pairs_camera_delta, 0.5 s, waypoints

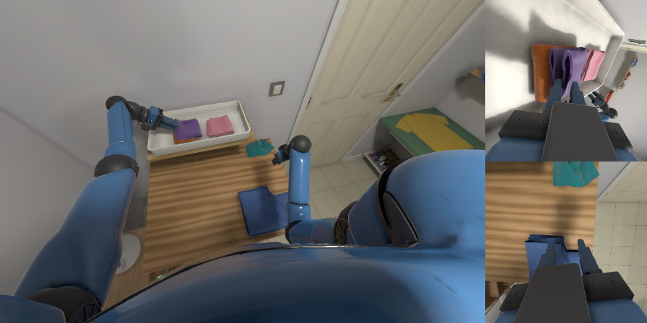R 185 -6 823, -15 25 96, 91 -35 23, 45. L -328 -172 782, 68 19 70, 67 -55 -51, 20. Base. Camera 1749, 0 -55 -84

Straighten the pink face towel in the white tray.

R: position x=+0 y=+0 z=+0 | L: position x=-21 y=-8 z=-24 rotation rx=+0.0 ry=+0.1 rz=-0.1 grip=+3 | base forward=+0 left=+0 turn_left=+0.0
